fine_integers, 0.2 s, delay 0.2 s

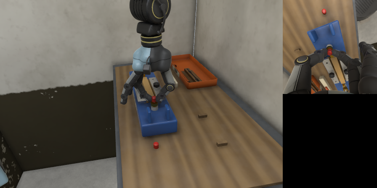R 598 -96 116, 0 1 -100, -53 85 1, 8, tips 0 -18 175, 30 95 176, 0 14 176, -30 95 176. Camera 199 -486 455, 57 65 -50, 72 -69 -7
59791,-9560,11610,-8657,30185,118,810,0,-1776,17478,3034,9529,17581,0,1364,17600,-3034,9479,17618

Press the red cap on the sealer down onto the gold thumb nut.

59828,-9558,11550,-8639,30170,0,0,0,537,16375,3034,9429,17581,0,-2213,15644,-3034,9505,17598
